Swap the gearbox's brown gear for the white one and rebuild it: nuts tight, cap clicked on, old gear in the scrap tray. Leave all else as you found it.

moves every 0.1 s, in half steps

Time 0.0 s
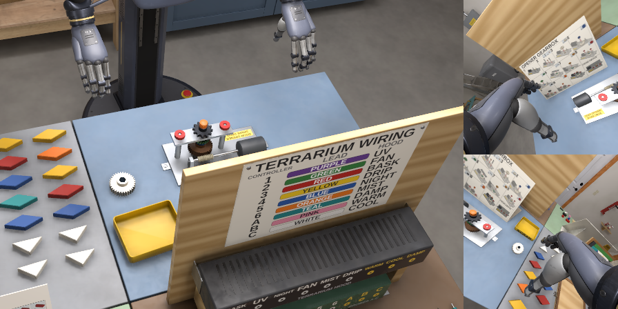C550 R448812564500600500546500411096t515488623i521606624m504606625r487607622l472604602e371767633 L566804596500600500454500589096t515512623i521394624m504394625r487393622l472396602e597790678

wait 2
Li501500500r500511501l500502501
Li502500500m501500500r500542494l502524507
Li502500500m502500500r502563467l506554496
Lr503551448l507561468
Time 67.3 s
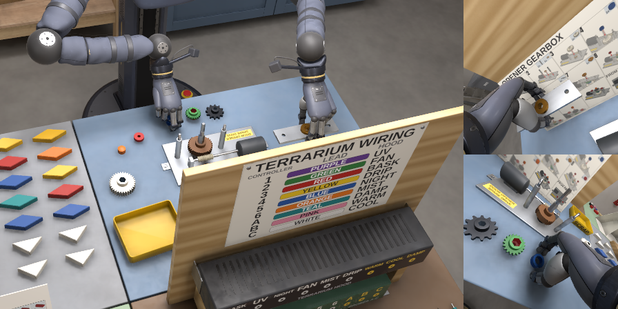C550 R495884598500600500539500408043t515517625i524575625m506575626r490541562l478539557e409823595 L584832555501600498461502592039t515481624i524428626m507427625r490457556l478458551e579800658

R500468500r500500502
R500444498r500500502
R505426497r500500502e502458492
R511414488r500500502
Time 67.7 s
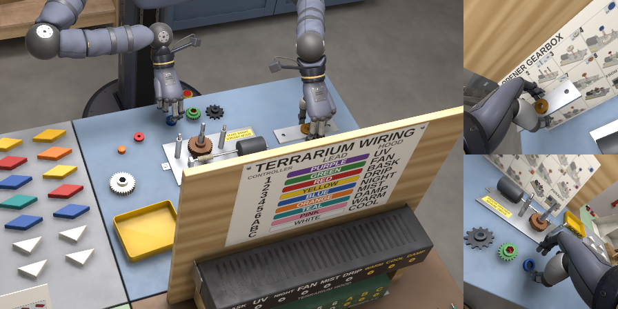C550 R496871597500600500539500408041t515518624i524575625m506575626r490540564l478540559e409818595 L584832555501600498461502592039t515481624i524428626m507427625r490457556l478458551e579800658

R519408480r500500502
R528412467
R536420457
R545430446e535462491 Le500498500
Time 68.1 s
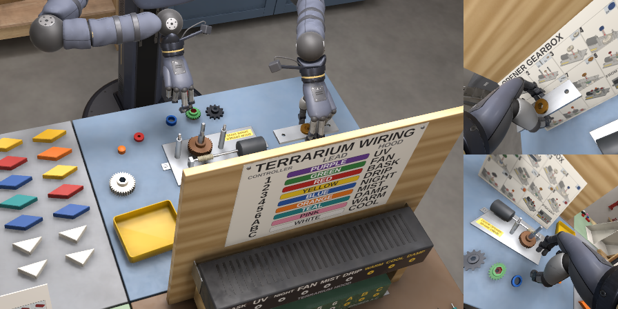C550 R501854591500600500539500408041t515518624i524575625m506575626r490540566l478540559e413809593 L584832555501600498461502592039t515481624i524428626m507427625r490457556l478458551e579800658

R550442439e539468492
R555460436e543476493
R555478434
R547496443
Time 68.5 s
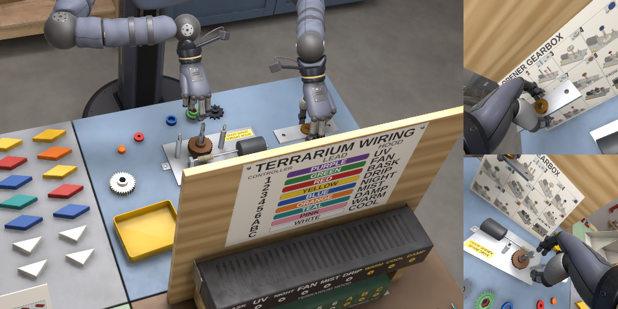C550 R514845575500600501539501408041t515519624i524575625m506575626r490540566l478540559e422803591 L584832555501600498461502592039t515481624i524428626m507427625r490457556l478458551e579801658

R533514460
R517542479
R506568493
R500586498
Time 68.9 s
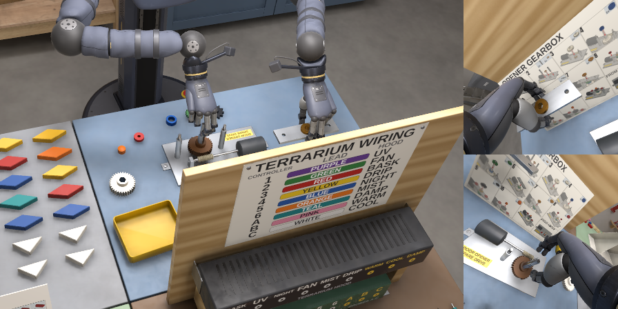C550 R517856571500600500539500408041t515519624i524575625m506575626r490540566l478540559e426808591 L584832555501600498461502592039t515481624i524428626m507427625r490457556l478458551e579801658

R500594500e502544502
R500584502e502534502
R500564502
R498538502 Lt503480496
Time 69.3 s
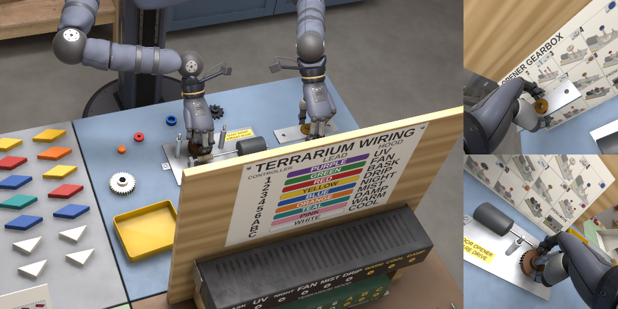C550 R518871571500600500539500408041t515519624i524575625m506575626r490540566l478540559e427816591 L584832555501600498461502592039t515481624i524428626m507427625r490457556l478458551e579801658

R498514502
hold
R500502500m501500500
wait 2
Rm500501500
Rt500505500i500495500m500495500
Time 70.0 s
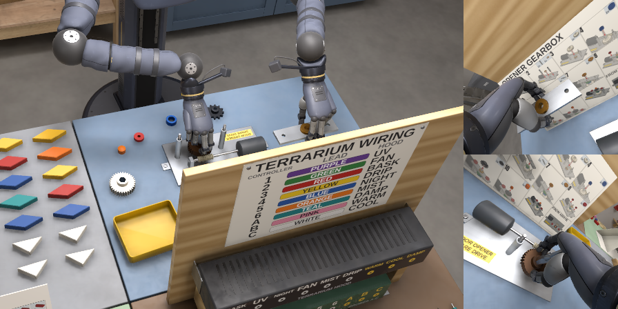C550 R517873571500600500539500408041t515518624i524575625m507575625r490540566l478540559e426817591 L584832555501600498461502592039t517481624i524427626m507428625r490457556l478458551e579801658

hold
Ri500495500 Lt500480496
Rt500504500i500495500m500495500
Rt500504500i500495500m500495500
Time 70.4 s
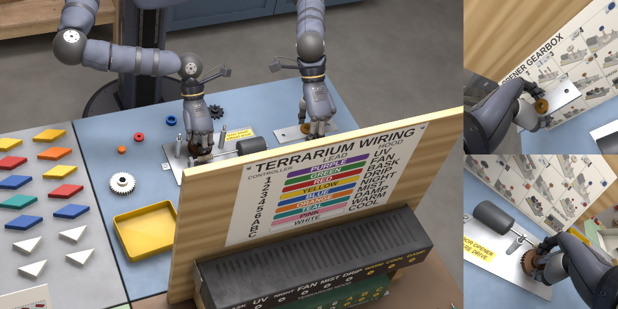C550 R517873571500600500539500408032t515522624i524569625m507569625r490540566l478540559e426817591 L584832555501600498461502592039t516481624i524428626m507428625r490457556l478458551e579801658

Rt500504500i500495500m500495500
Rt500505500i500495500m500495500
Rt500505500i500495500m500495500
Rt500506500i500495500m500495500
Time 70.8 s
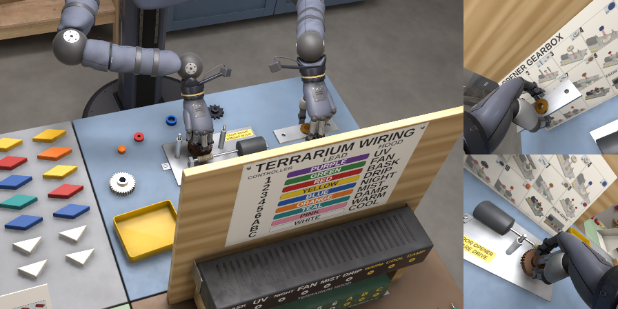C550 R518873571500600500539500408024t515525625i524564625m507564625r490540566l478540559e426817591 L584832556501600498461502592039t516481624i524428626m507427625r490457556l478458551e579801658

Rt500502500i499499500m500499500
Rt500509498i499497499m500497498r500500499
Rt501515496i499494498m499494497r500500497l501500498
Rt501520494i499492497m499491496
Rr500500497l501501497
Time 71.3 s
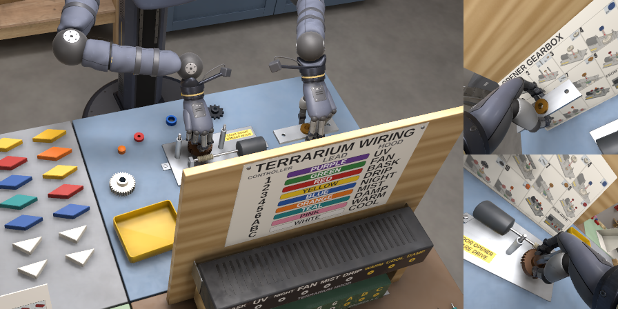C550 R518873571500600500539500408021t515527624i524562625m506563625r490540563l479540558e427817591 L584832556501600498461502592039t516481624i524428626m507427625r490457556l478458551e579801658

R500486500i498491497m500490496r500500497
R500458500l500500498
R500428500i498490497r500500497l500500498
R498410502
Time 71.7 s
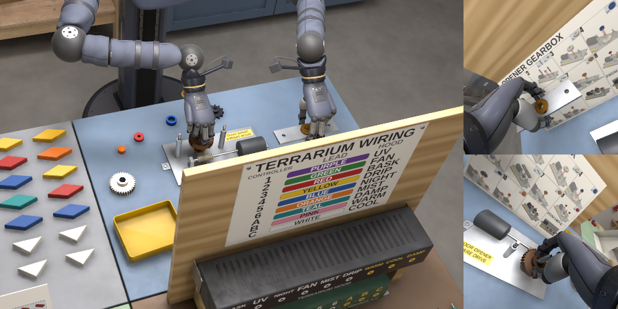C550 R517862571500600500539500408020t515527624i524562625m506562625r490540560l479540555e426814591 L584832555501600498461502592039t516481624i524428626m507427625r490457556l478458551e579801658

R500400500r500501497l500501498e498450498
R500400500e502446498 Le502496502
R497416493r500501498l500501498e502456500
R490442479500502500500
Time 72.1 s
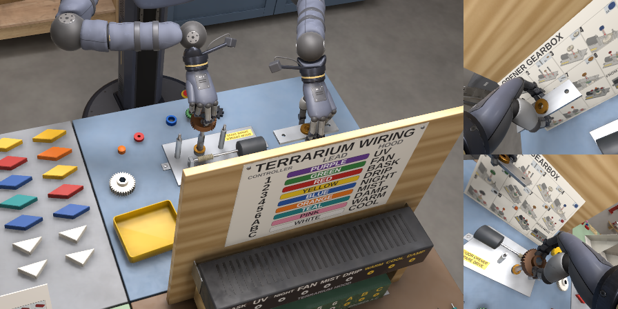C550 R517845570500600500539500408020t515527624i524562625m506562625r490541558l478541553e426803591 L584832555501600498461502592039t516481624i524428626m507427625r490457556l478458551e579800658

R478468452500506500500r499501498l500501498
R465490425500506500500
R457508407500508500500
R456520402500508500500
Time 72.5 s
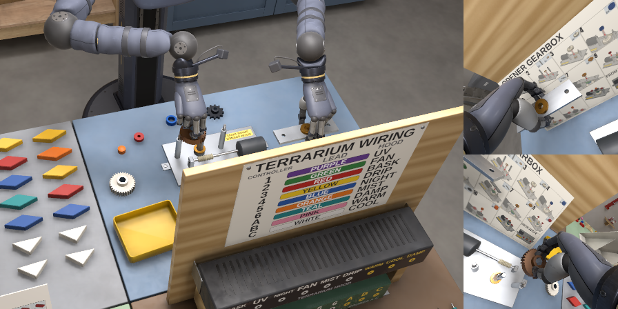C550 R510842553500600500534500406020t515527624i524562625m506562625r490542556l478542551e422803591 L584832555501600498461502592039t516481624i524428626m507427625r490457556l478458551e579800658

R457528405500508500500e483508502
R457532407498508500500
R457534407498508500500
R457540407498508500500
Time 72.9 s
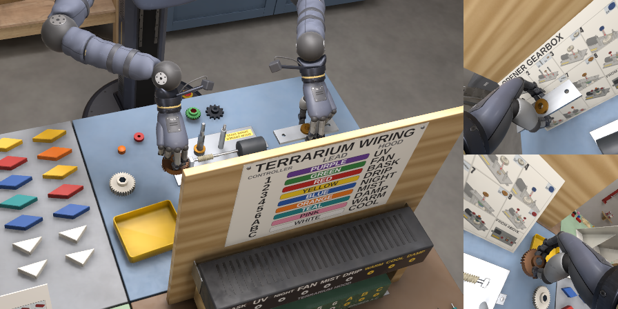C550 R500849532500600501528501404020t515527624i524562625m506562625r490542556l478542551e420806591 L584832555501600498461502592039t516481624i524428626m507427625r490457556l478458551e579800658

R459542407498508500500
R461546409498508500500
R462548414498508500500
R464552420498506500500
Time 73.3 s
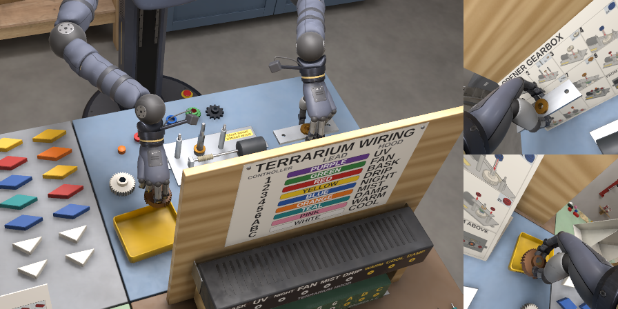C550 R492858515500600501523501403020t515527624i524562625m506562625r490542556l478542551e425811591 L584832555501600498461502592039t516481624i524428626m507427625r490457556l478458551e579800658

R471548434498506500500
R481542455
R491530477498502500500
R499514494498502500500
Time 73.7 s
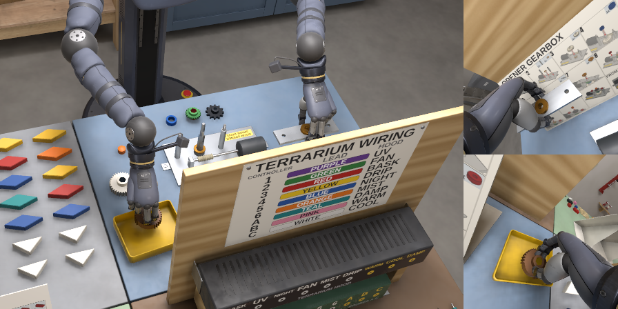C550 R488868504500600500520500402020t515527624i524562625m506562625r490542556l478542551e432816591 L584832555501600498461502592039t516481624i524428626m507427625r490457556l478458551e579800658

hold
hold
hold
R500522498e508500500
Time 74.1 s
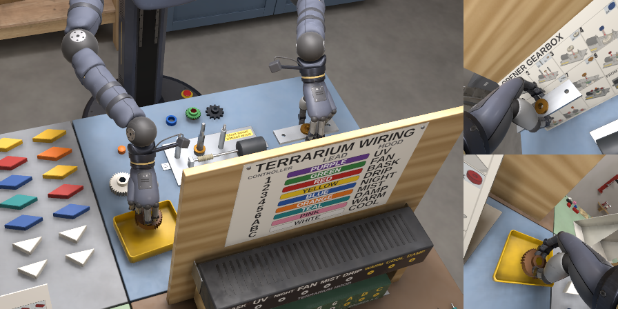C550 R488868504500600500520500402020t515527624i524562625m506562625r490542556l478542551e432816591 L584832555501600498461502592039t516481624i524428626m507427625r490457556l478458551e579800658

R498544498e512514501
R500548498
R500540498
R500522498
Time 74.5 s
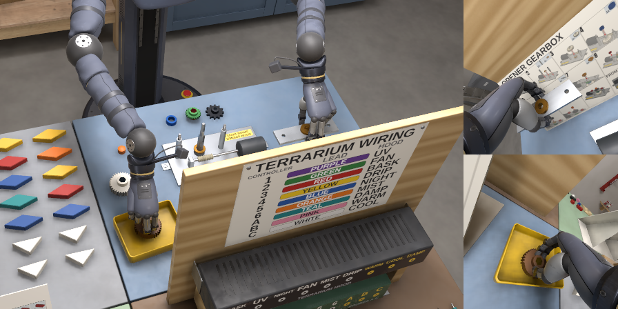C550 R488878503500600500520500402020t515527624i524562625m506562625r490542556l478542551e435819592 L584832555501600498461502592039t516481624i524428626m507427625r490457556l478458551e579800658

hold
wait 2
Rt501514496i499493498m500493497r500501500
Rt500505499i500498499m500498499
Rt500499500i500501500m500501500r500499500
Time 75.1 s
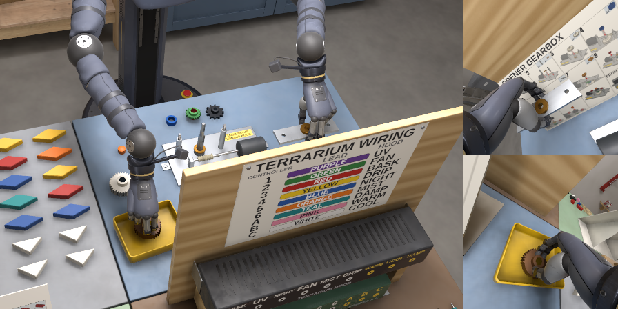C550 R488878503500600500520500402022t515526624i524563625m507563625r490543556l478542551e436820592 L584832555501600498461502592039t516481624i524428626m507427625r490457556l478458551e579800658

Rt500498500i500502500m500502500r500499500
Rt500497500i500503500m500503500
Rt500496500i500504500m500504500
Rt500491500i500510500m500509500r500499502l501498502
Rr500499506l500499503
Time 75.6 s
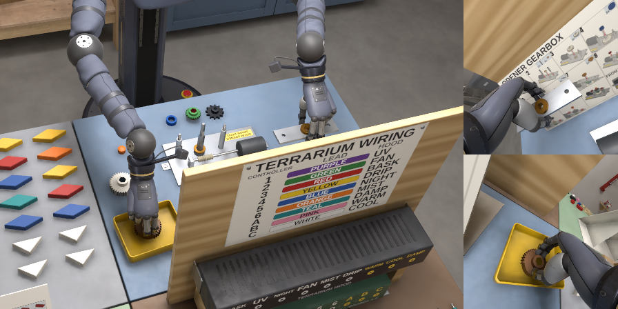C550 R488878503500600500520500402032t515522624i524568625m507569625r490541556l478542551e436820592 L584832555501600498461502592039t516481624i524428626m507427625r490457556l478458551e579800658

Rt501492500r500499505l500499504
Rl500499503
R500496502t500501500r500500505l501497504 Lt500480496i499510498m500508498
R500474502t500504500m500501500l501498503
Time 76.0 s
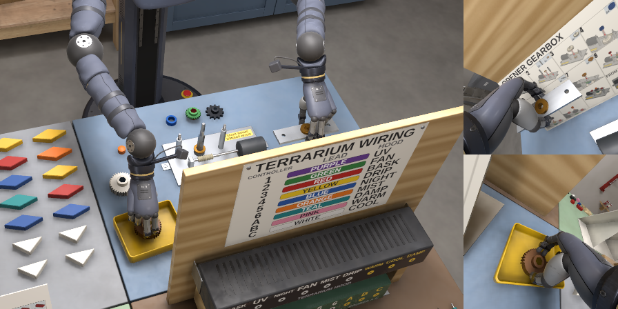C550 R488878503500600500520500402044t515515624i524574625m507574625r490540562l478539556e435820592 L584832555501600498461502592039t515481624i524428626m507427625r490457556l478458551e579800658

R498452502t500505500l501499503
R491446514500496500500t500503500
R481454531500492500500r500500501
R463468555500490500500l500501501
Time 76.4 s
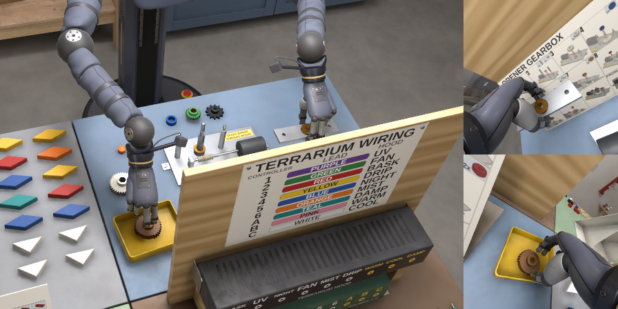C550 R486868506500600500523500403040t515519624i524574625m507574625r490540566l479538559e427816591 L584832555501600498461502592039t514481624i524428626m507427626r490457556l478458551e579800658

R451480575502488500500e384484515
R444492586502486500500
R444500588502486500500
R447514585502488500500
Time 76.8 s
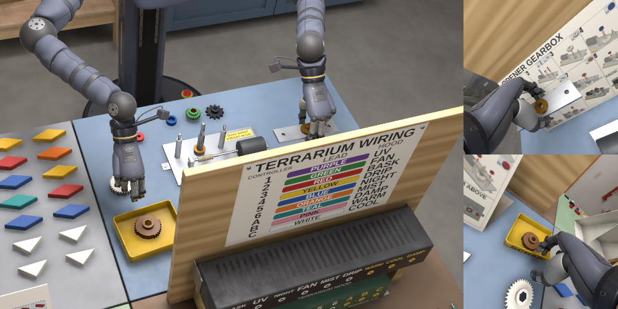C550 R475866524500600499532499405040t515519624i524574625m507574625r490540566l479539560e403814596 L583832555501600498461502592039t514481624i524428626m507427626r490457556l478458551e579800658

R453522574502488500500
R468530552502490498500 Lt503480496m499509497
R481532531502492498500
R493522515
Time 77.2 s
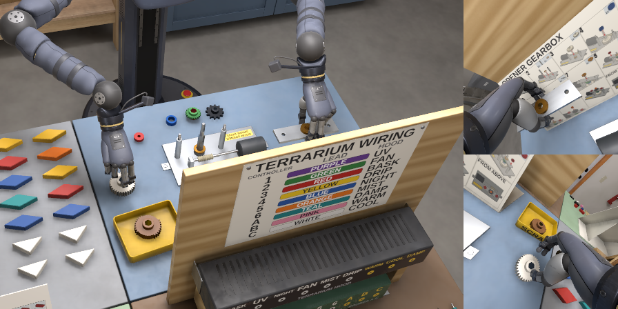C550 R468872535500600500538499408040t515519624i524574625m507574625r490540566l479539560e390816602 L583832555501600498461502592039t515481624i524428626m507427626r490457556l478458551e579800658

hold
hold
hold
R498514502
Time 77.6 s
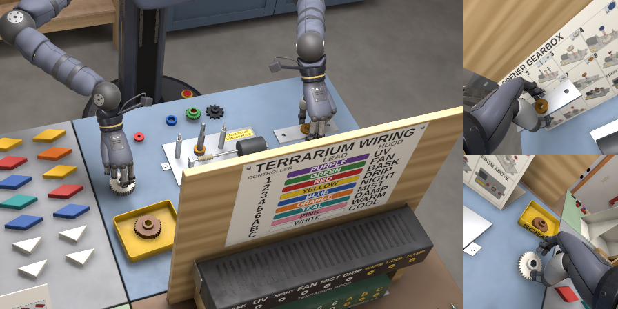C550 R467873536500600500539500408040t515519624i524574625m507574625r490540566l479539560e390816602 L584832555501600498461502592039t516481624i524428626m506427625r490457556l478458551e579800658

R498530502
R498534502e502506500
R500526500e502500498
R500516500e502500498
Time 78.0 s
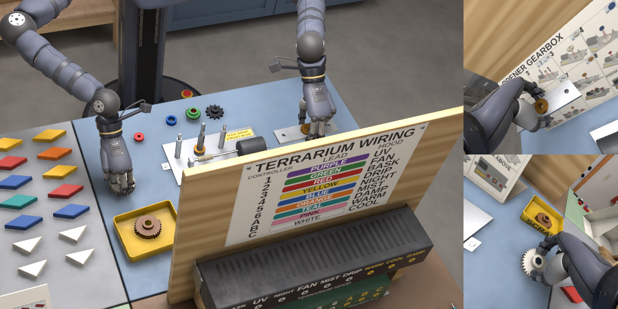C550 R467879536500600500539500408040t515519624i524574625m507574625r490540566l479539560e390817602 L584832555501600498461502592039t516481624i524428626m506427625r490457556l478458551e579800658

Re500502500
hold
Rt500501500
hold
Rt500504500i500496500m500496500
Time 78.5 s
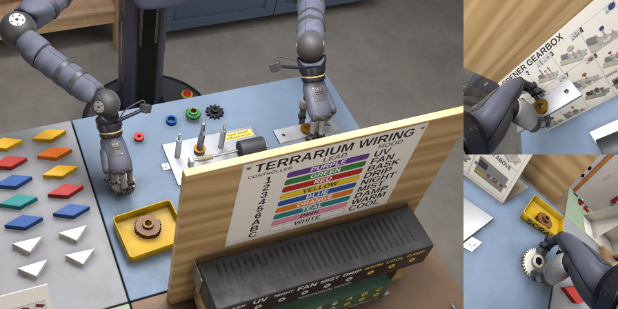C550 R467879536500600500539500408040t515519624i524574625m507574625r490540566l479539560e390817602 L584832555501600498461502592039t516481624i524428626m506427625r490457556l478458551e579800658

Rt500505500i500495500m500495500
hold
Rt500505500i500495500m500495500
Rt500505500i500495500m500495500
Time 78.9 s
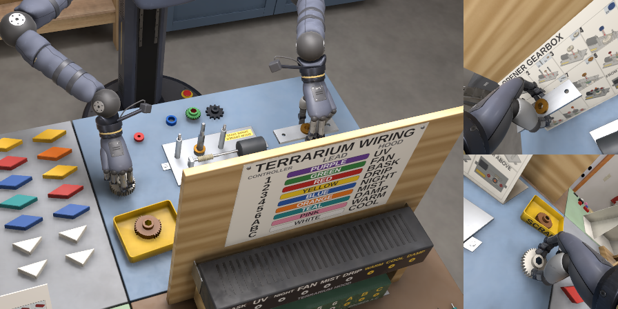C550 R467879536500600500539500408032t515522625i524569625m507569625r490540566l479539560e391817602 L584832556501600498461502592039t516481624i524428626m506427625r490457556l478458551e579800658

Rt500505500i500495500m500495500
Rt500506500i500495500m500495500
Rt500506500i499500500m499500500
Rt500506500m500501500
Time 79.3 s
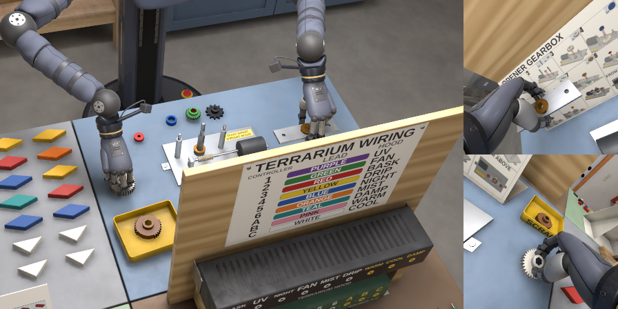C550 R467879536500600500539500408024t515526625i524566626m506565626r490540566l479539560e391817602 L584832555501600498461502592039t516481624i524428626m506427625r490457556l478458551e579800658

Rt500504499i499497499m500498499
Rt501509497i499492498m500494498r500500498l500500498
Rt501515495i499489497m500490497r500500497
R498500502t502517495i499489497l501500497
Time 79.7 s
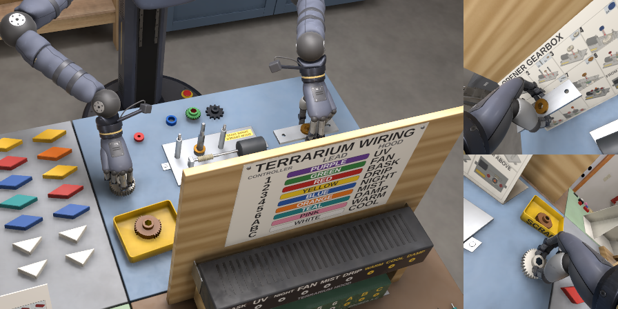C550 R467879536500600500539500408021t515528624i524564625m506564625r490540565l478539558e391817602 L584832555501600498461502592039t516481624i524428626m506427625r490457556l478458551e579800658

R498490502r500500497
R502474502t501517495i499492498m499492497r500500497l501501498
R514450509498504500500t501515496i499494498m499493497l501500498 Lt501480495
R526432520500508500500t501512497i499495499m499495498r500500497l500500498
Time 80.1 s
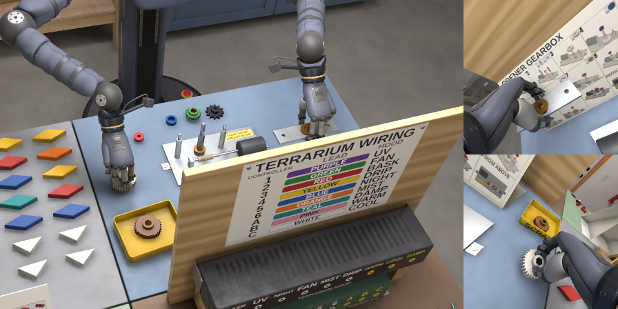C550 R469872537500600500537500407020t515528624i524562625m506563625r490540561l479540555e390816602 L583832555501600498461502592039t516481624i524427626m506427625r490457556l478458551e579800658

R545424530500510500500t501513496i499494498m500494497l500500498
R557428539500512502500t501515496m500493497r500501497l500500498
R566434545500512502500t501517495i498492498m500492497r500501497l500501498
R567440548500512500500l500501498
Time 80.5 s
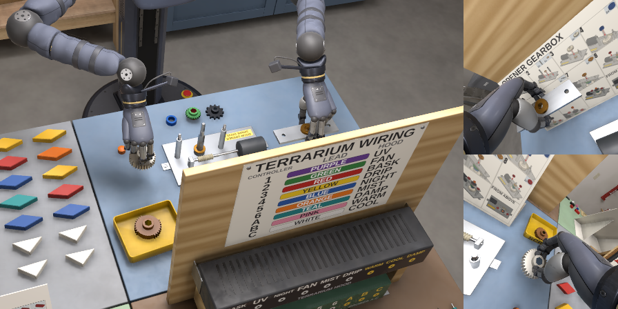C550 R481857546500600500529500404019t515529624i524563625m506563625r490541558l479540553e396812598 L584832555501600498461502592039t515481624i524427626m506427625r490457556l478458551e579800658

R569444548500510500500r500501498e557474476
R571448550500510500500l500501499
R574452553502512500500
R574456553502512500500r499502499
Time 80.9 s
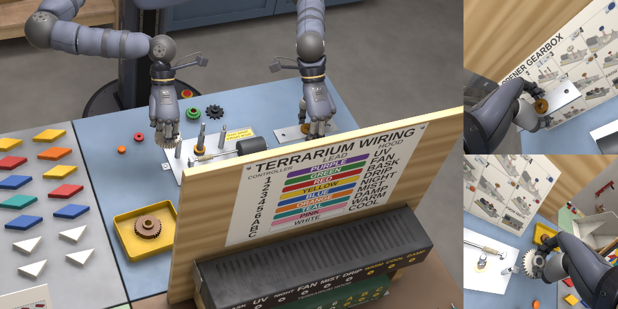C550 R497846557500600500520500402019t515529624i524563625m506563625r490542556l478542551e409807594 L584832555501600498461502592039t515481624i524427626m506427625r490457556l478458551e579800658

R576460554500510500500
R576468554500510500500e585478488
R571480550500510500500e579478493
R562494544500510500500
